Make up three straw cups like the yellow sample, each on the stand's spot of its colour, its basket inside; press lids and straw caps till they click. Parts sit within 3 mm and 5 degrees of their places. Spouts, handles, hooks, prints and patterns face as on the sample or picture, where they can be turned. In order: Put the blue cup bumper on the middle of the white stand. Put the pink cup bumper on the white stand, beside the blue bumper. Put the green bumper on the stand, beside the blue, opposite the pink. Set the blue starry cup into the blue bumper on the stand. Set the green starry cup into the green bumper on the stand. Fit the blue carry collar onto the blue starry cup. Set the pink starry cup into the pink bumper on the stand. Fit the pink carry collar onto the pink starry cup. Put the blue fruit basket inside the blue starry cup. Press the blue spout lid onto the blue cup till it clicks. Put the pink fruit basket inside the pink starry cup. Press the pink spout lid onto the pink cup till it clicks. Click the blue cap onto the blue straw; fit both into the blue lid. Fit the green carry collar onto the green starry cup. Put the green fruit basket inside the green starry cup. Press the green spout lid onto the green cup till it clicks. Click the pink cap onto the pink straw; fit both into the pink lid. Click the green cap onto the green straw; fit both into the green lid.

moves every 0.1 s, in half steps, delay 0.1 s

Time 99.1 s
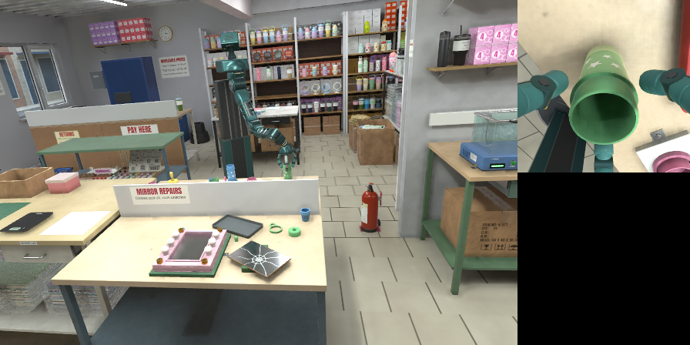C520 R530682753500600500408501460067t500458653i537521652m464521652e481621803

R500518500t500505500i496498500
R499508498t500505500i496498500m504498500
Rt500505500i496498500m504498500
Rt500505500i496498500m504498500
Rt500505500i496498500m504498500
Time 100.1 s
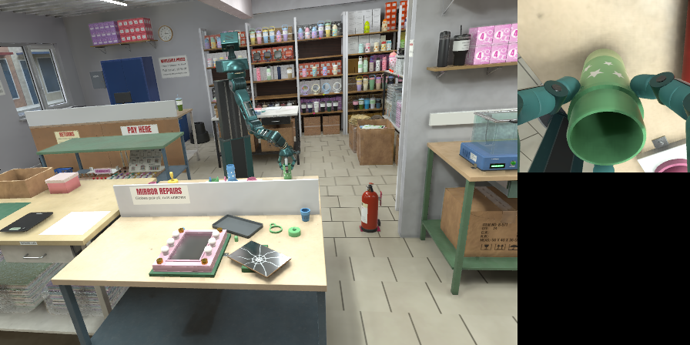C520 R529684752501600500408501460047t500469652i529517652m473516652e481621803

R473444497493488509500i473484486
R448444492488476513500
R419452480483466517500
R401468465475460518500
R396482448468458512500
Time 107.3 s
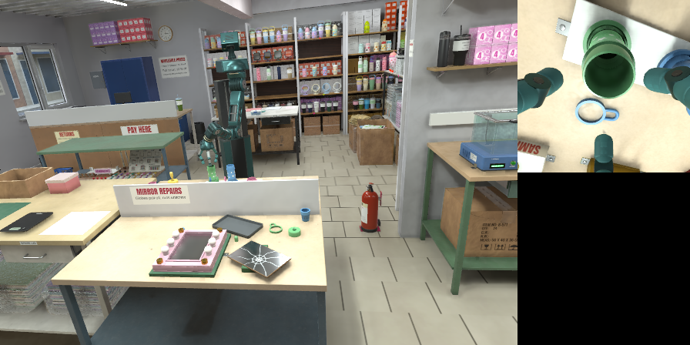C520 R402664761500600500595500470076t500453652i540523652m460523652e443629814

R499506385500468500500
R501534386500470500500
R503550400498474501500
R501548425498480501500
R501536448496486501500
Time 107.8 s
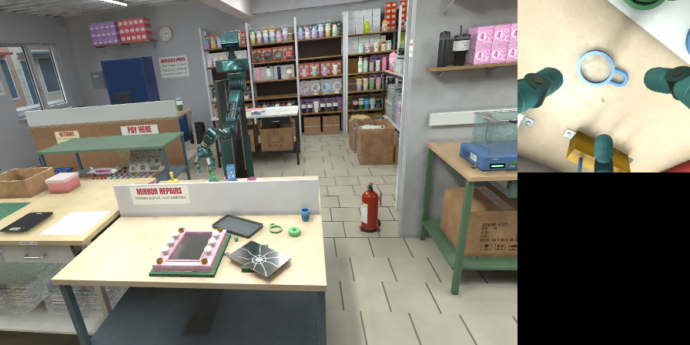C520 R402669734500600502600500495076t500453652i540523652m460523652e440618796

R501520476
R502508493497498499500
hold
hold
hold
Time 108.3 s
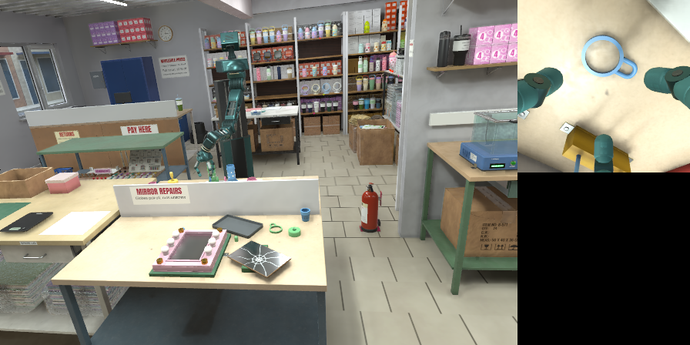C520 R402673729500600500600500499076t500453652i540523652m460523652e439614791

R500508500e500510500
R500524500e500524500
R500540500e500538500
R500552500e500544500
R500556500e500544500
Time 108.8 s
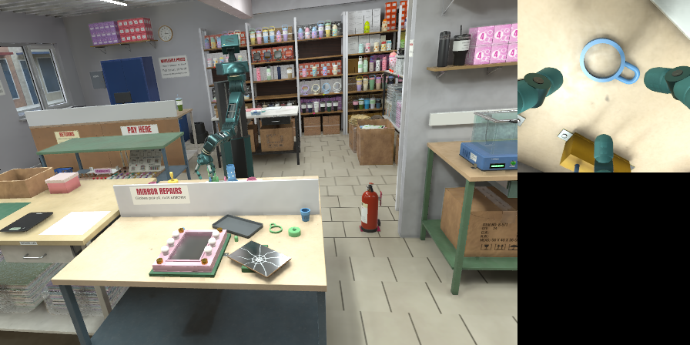C520 R402679729500600500600500499076t500453652i540523652m460523652e439618792

R500548500e500542500
R500542500e500542500
R500538500e500542500
R500540500e500542500
R500538500e500542500
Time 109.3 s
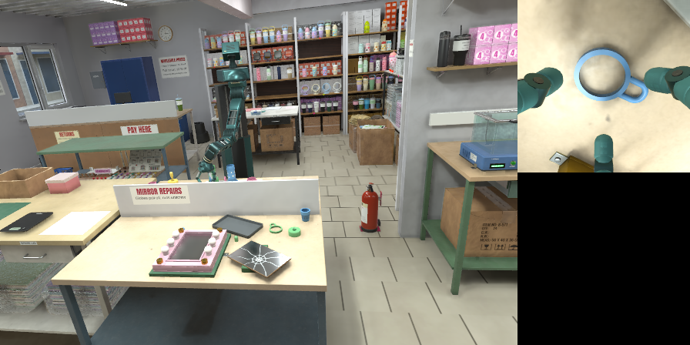C520 R402691729500600500600500499076t500453652i540523652m460523652e439630792

R500528500e500542500
hold
hold
hold
hold
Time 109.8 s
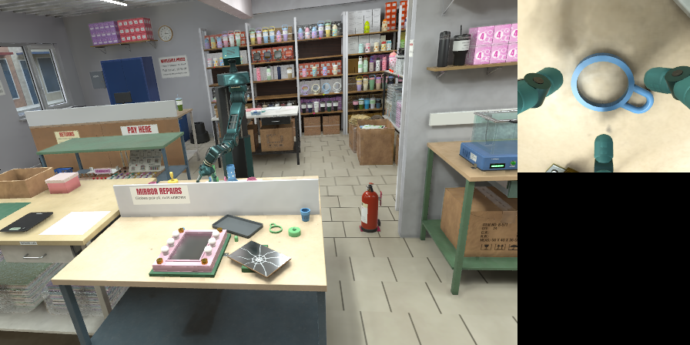C520 R402696729500600500600500499076t500453652i540523652m460523652e439637792

hold
R497512499
R497524499
R498530501
R500528500t500503500i498499500m502499500
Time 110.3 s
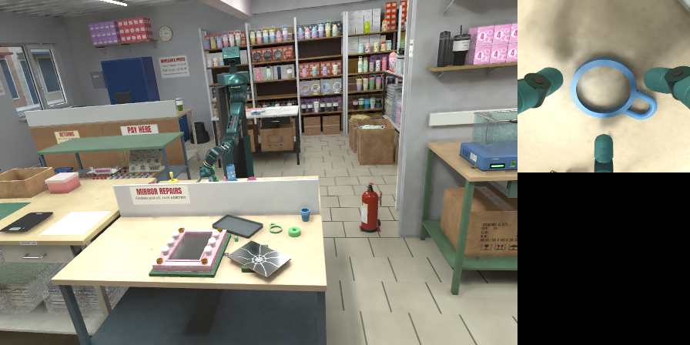C520 R401699729500600500600500499076t500453652i540523652m460523652e439637791

R500522500t500505500i496498500m504498500
R500516500t500505500
R500510500t500505500i496498500m504498500
Rt500505500i496498500m504498500
Rt500505500m504498500
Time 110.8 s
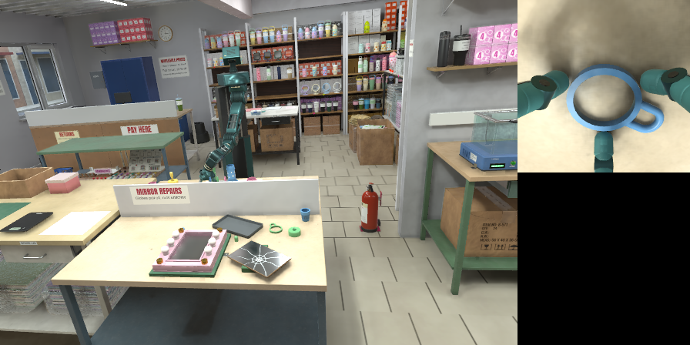C520 R401703729500600500600500499067t500459652i537521652m464521652e439636791

Rt500505500i496498500m504498500
Rt500502500i496498500m504498500
Ri498499500m502499500
R500500500t500506498i492496498m507496498
R501488502t500510497i487493496m512493496
R500468500501500502500t500512497i485492496m514492496
R500440500
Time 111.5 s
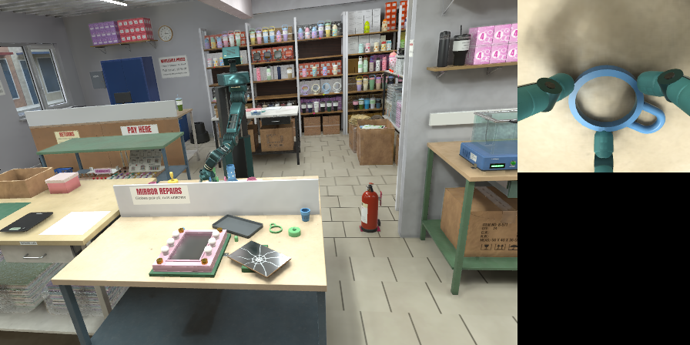C520 R401702729500600500600500499060t500463652i534520652m467519652e439636791

R500418500
R500402500
R500394500
R500398500
R500408500
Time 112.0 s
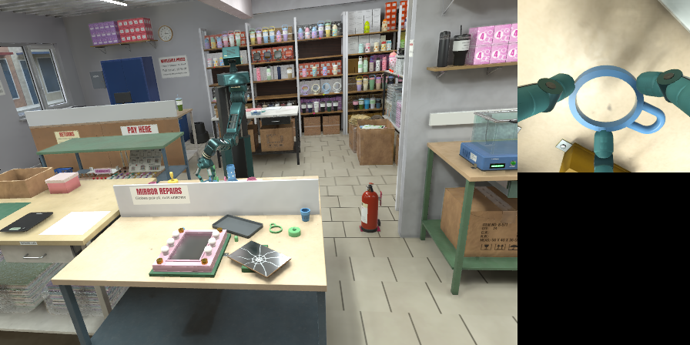C520 R401681729499600500600501499059t500464652i534520652m467519652e439636790

R502430499
R502454499
R500476500
hold
hold
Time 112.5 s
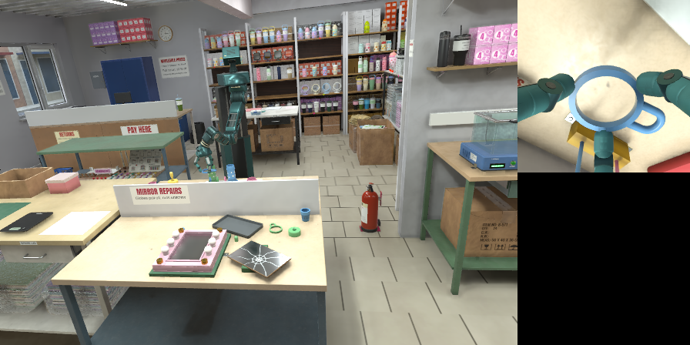C520 R401665729499600500600501499059t500464652i534520652m467519652e438632787

hold
B499500498
B496500491
B491500481
B486500469
B481501459
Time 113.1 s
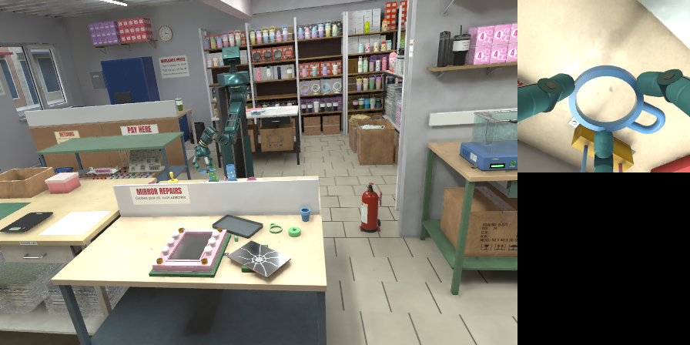C520 R398665731499600501600501497059t500464652i534520652m467519652e435632788

R495498504 B477501450
B474501443
R499498503 B471502437
B468502429
R499500503 B465502425
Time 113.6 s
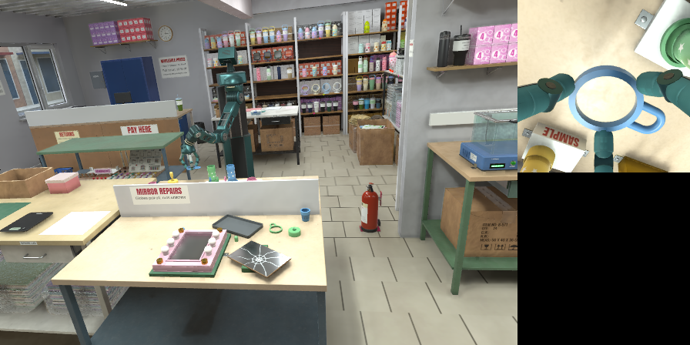C520 R369665755500600501598501479059t500464652i534520652m467519652e417632804

B463503421
B462503417
B461503416
R503498501 B461503418
B462503419
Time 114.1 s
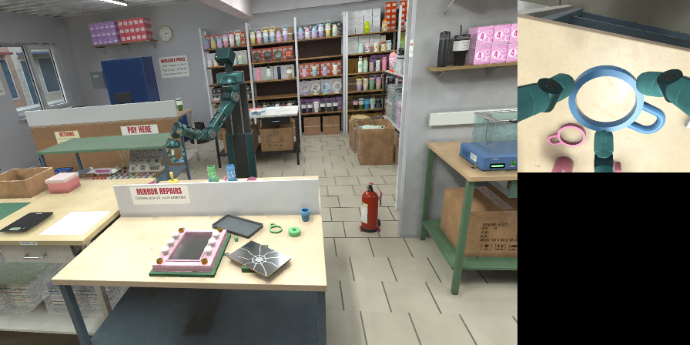C520 R335665801500600501587500451059t500464652i534520652m467519652e395632834

B463503421
B465503426
B468502431
B471502438
B474502445
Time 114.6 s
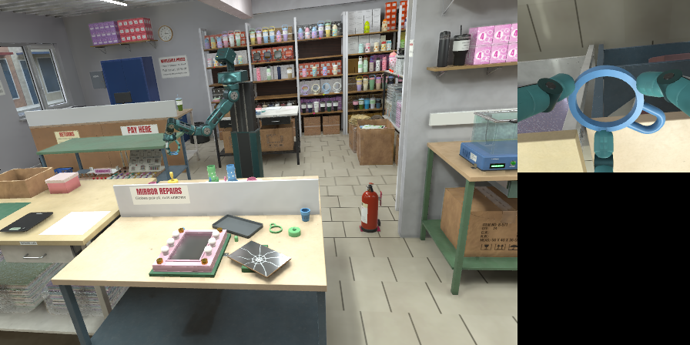C520 R316665854500600501570500429059t500464652i534520652m467519652e383632869

R502500495 B478502453
B482501463
B487501473
B492501482
B497501491
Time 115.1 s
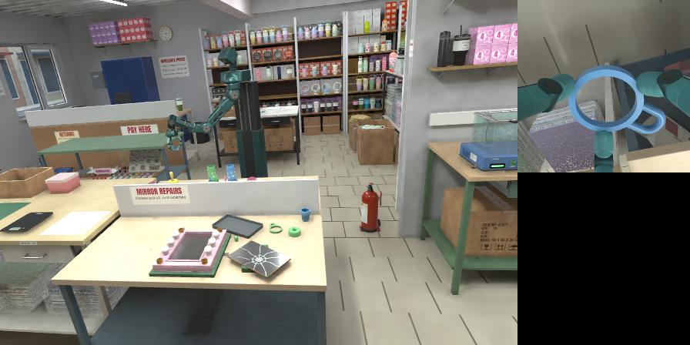C520 R313665886500600500558500418059t500464652i534520652m467519652e381632889

R500502494
hold
hold
hold
hold
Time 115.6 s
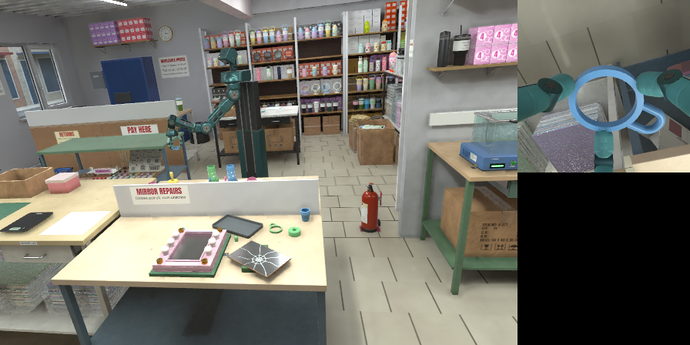C520 R313665887500600501557501418059t500464652i534520652m467519652e381632891

B502500498
B510500489
B521500475
R497502497 B533499458
Rt500511497m513491497 B544497443
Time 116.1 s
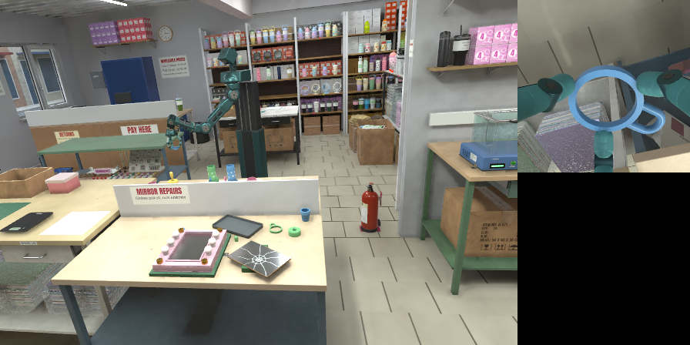C520 R311664888500600500555500416059t500464652i534520652m467519652e378632889

Rm513491497 B553496433
R496504500m513491496 B560495427
R496502501m513491496 B564495423
Rm513491496 B566494421
Rm513491496 B566494421
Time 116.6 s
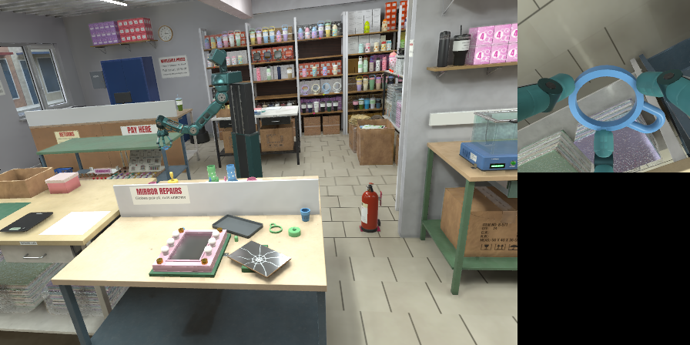C520 R288665899500600501534501406059t500464652i534520652m467519652e355632885

Rm513491496 B564494425
Rm513491496 B561495431
Rm513491496 B554496440
Ri487492497m513491496 B545497450
R504498500m513491496 B534497462
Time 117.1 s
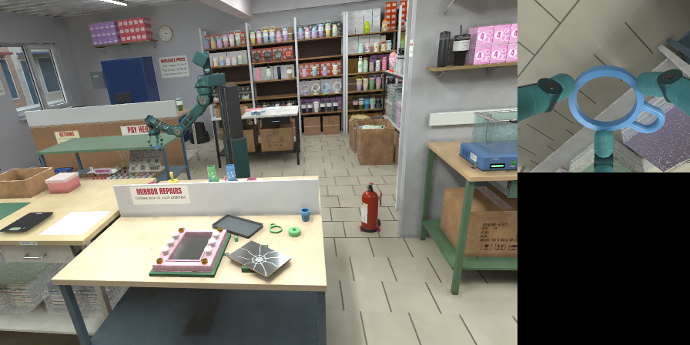C520 R266665918501600501508501400059t500464652i534520652m467519652e328632886

Rm513491496 B522498475
R506496500m513491495 B510498491
R506496498m513491495
Rm513491496
Rm512491496
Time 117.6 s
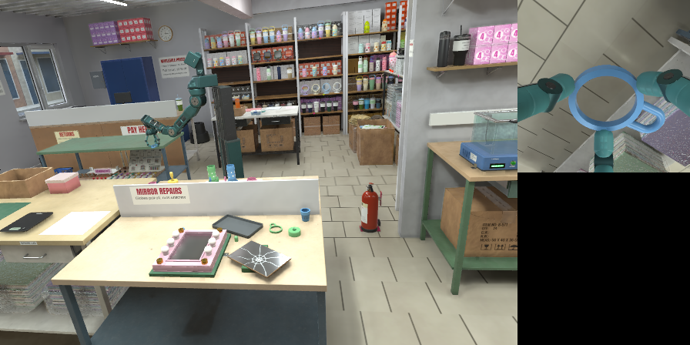C520 R260665924501600500500500400059t500464652i534520652m467519652e319632888

Rm512491496
Rm512491496
Rm512491496
Rm512491496
Rm512491496
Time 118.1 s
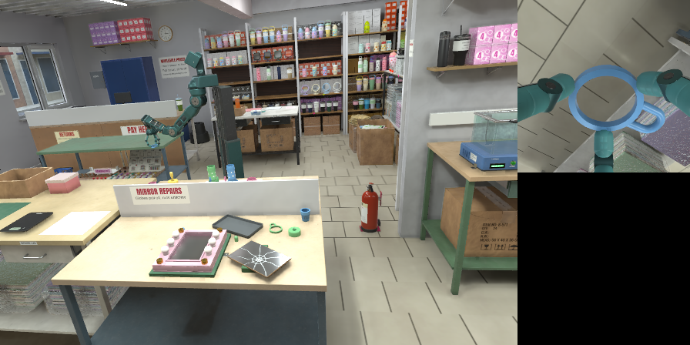C520 R261665924501600501500501400059t500464652i534520652m467519652e319632888

Rm512491496
Rm512491496
R502504495498502501500m512491496 B500500500
R510514481494508500500m512491496
R519528461485518501500m512491496
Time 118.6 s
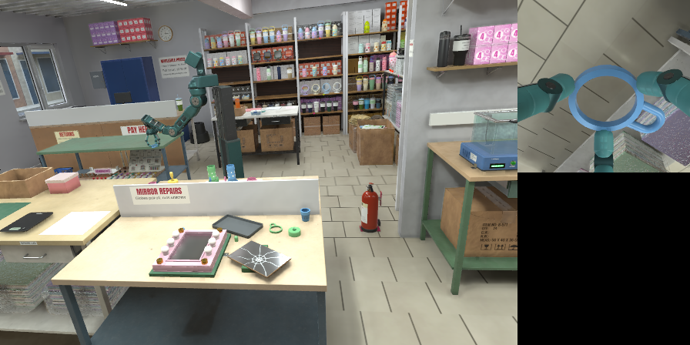C520 R261665924500600500499500400059t500464652i534520652m467519652e319632888

R530546439478528504500i487492496m512491496
R532558421475536512500m512491496
R523572410474540523500i487492496m512491496
R516576402475544531500i487492496m512491496
R518574397476548533500i487492496m512491496
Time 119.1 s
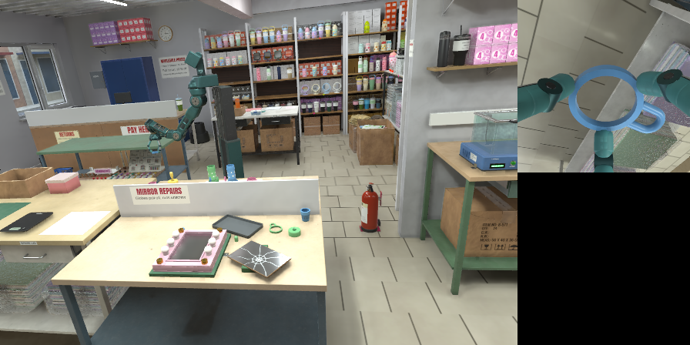C520 R267678907489598483475481405059t500464652i534520652m467519652e328642883

R525562392476548533500i487492496m512491496
R536550388475548531500i487492496m512491496
R544538385476546526500i487492496m512491496
R550524384476544522500i487492496m512491496
R552512384476540520500i487492496m512491496
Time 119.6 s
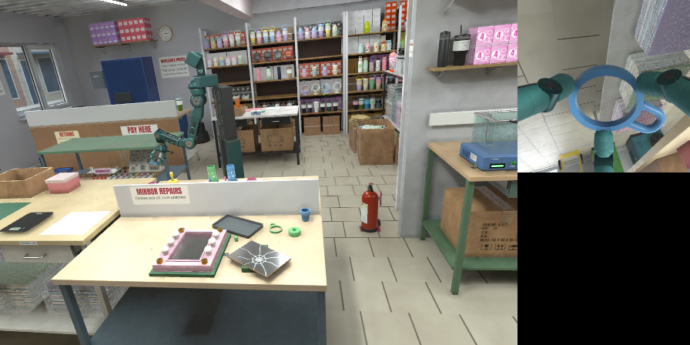C520 R274693878454585476448452429059t500464652i534520652m467519652e353656872

R552498384477536517500i487492496m512491496
R550486384476532516500i487492496m512491496
R547474383475528514500i487492496m512491496
R545468384473524513500i487492496m512491496
R544462387471520509500i487492496m512491496
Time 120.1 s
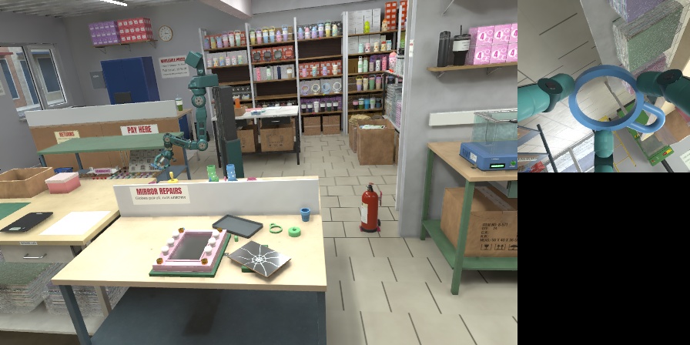C520 R287691847434572479439432459059t500464652i534520652m467519652e374660868

R544460387472518506500i487492496m512491496
R547460388473514502500i487492496m512491496
R551460388472512500500i487492496m512491496
R555460391471510496500i487492496m512491496
R560462394472508494500i487492496m512491496
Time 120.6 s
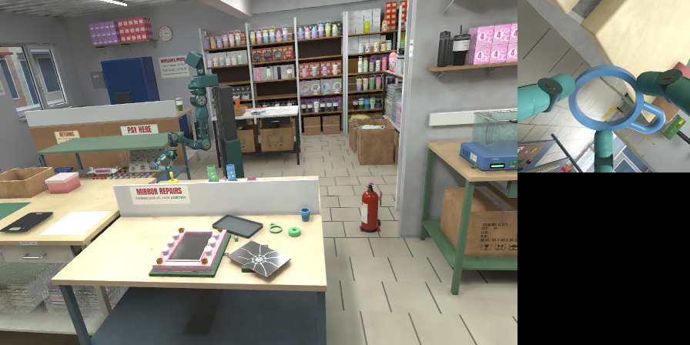C520 R300681818427563474438423487059t500464652i534520652m467519652e377660867

R566464398472506489500i487492496m512491496
R573466399473504487500i487492496m512491496
R579468403476504483500i487491496m512491496
R585468408480504482500i487491496m512490496
R589472414481502479500i487491496m512490496
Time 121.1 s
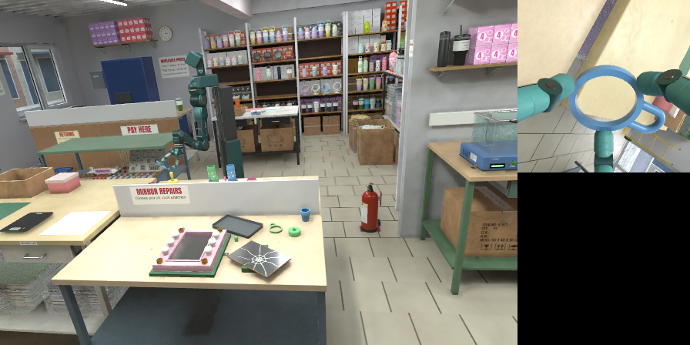C520 R318672791431563464430429509059t500464652i534520652m467519652e374660861

R596474420483500479500i487491496m512490496
R601476427486500475500i487491496m512490496
R605476434490500474500i487491496m512490496
R609478439494498472500i487491496m512490496
R612480446496498474500i487491496m512490496
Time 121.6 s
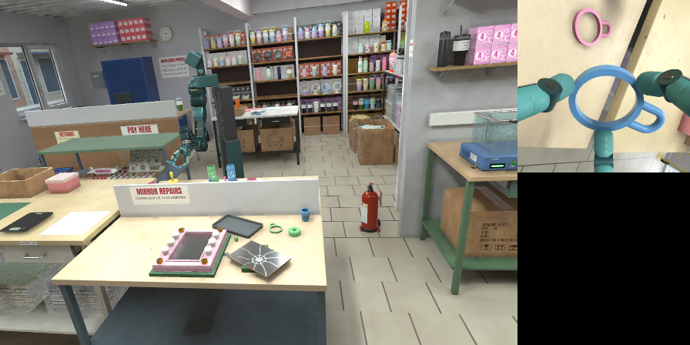C520 R344666771444571457418446519059t500464652i534520652m467519652e374658849

R616480456498498473500i487491496m512490496
R621480462502498471500i487491496m512490496
R621482469504498473500i487491496m512490496
R622484471506498472500i487491496m512490496
R622484471506498472500i487491496m512490496
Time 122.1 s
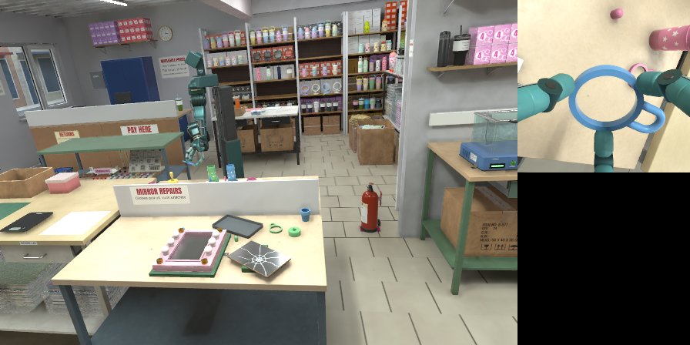C520 R376661760463582457407467518059t500464652i534520652m467519652e380653836

R623482474506500472500i487491496m512490496
R621484481510500470500i487491496m512490496
R624490489517500472500i487491496m512490496
R623498498524500474500i487491496m512490496
R621508509532500477500i487491496m512490496
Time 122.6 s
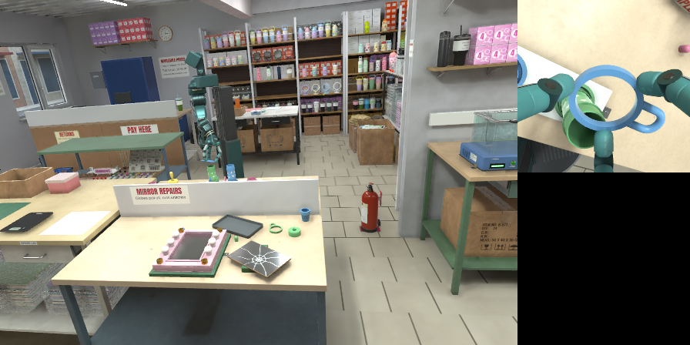C520 R409657754485593465402490516059t500464652i534520652m467519652e390647825

R612518524540502482500i487491496m512490496
R592526529543502488500i487491496m512490496
R561532524531502492500i487491496m512490496
R531528514518502495500i487491496m512490496
R510516509507500497500i487491496m512490496
